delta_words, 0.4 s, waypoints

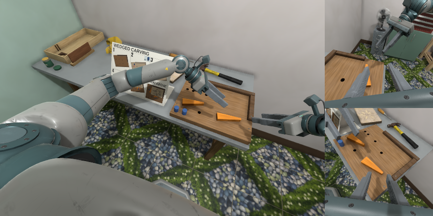R 438 508 315, -22 77 60, 94 0 35, 46. L 277 471 389, 79 50 -35, -21 -31 -93, 58. Base. Camera 686, 0 81 59, 100 0 0

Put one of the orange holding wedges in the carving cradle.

R right 0 L right 66 down 90 away 12 tipaway 21 cw 1 tipleft 17 B500500500
